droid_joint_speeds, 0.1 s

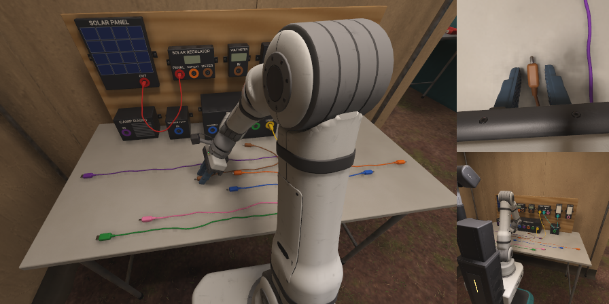R joints -8 13 126 42 48 -119, 442 170 15, -6 50 -87, 99 11 0, 30. Torso joints 275. Base. Head -8 44. Camera 4 138 550, 71 -10 -70, -14 -99 0

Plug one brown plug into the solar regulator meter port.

[0.00, 0.00, 0.00, 0.00, 0.00, 0.00, 1.00, 0.000, 0.000, 0.000, 0.00, 0.00, 0.00]
